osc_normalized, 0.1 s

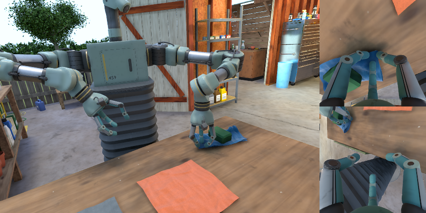R 366 -41 140, 2 59 -80, -2 -80 -59, 70, tips 0 -43 147, 38 22 147, -37 21 147. L 420 283 23, 0 -1 -100, 18 -98 1, 21, tips 0 19 147, 16 -9 147, -16 -9 147. Camera 1052 -10 428, -93 19 -33, 22 97 -8

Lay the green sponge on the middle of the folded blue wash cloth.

[0.000, 0.000, 0.000, 0.000, 0.000, 0.000, 0.02, 0.000, 0.000, 0.000, 0.000, 0.000, 0.000, 0.000, 0.000, 0.000, -0.026, 0.005, 0.082, 0.000, 0.000, 0.000, 0.40, 0.000, -0.013, 0.003, -0.013, 0.012, 0.002, 0.009, 0.006, 0.002]
